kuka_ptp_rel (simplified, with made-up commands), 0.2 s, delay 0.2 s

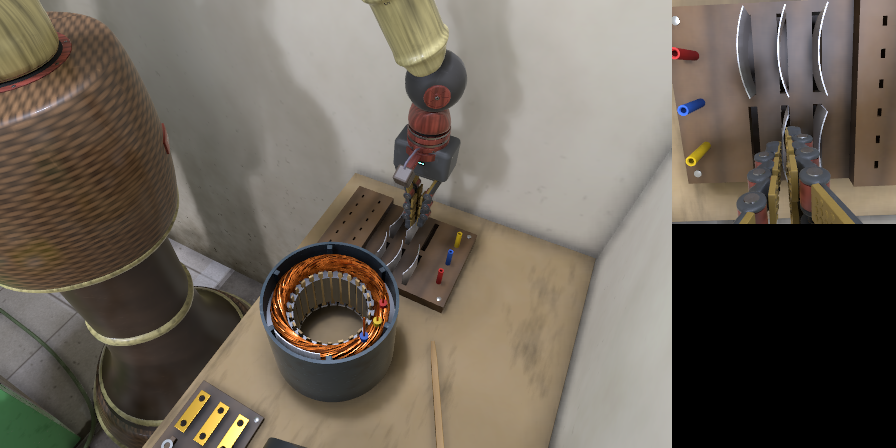R joints 22 44 42 66 1 26 -65, 613 -225 65, 1 0 -100, -68 73 -1, 3. Torso joints 391. Camera 335 -710 684, 16 63 -76, 95 -29 -4

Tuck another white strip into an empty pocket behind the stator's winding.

PTP_REL {A1 0.27, A2 -4.01, A3 -0.09, A4 2.72, A5 -0.08, A6 1.55, A7 1.56}
GRIP(0.1)
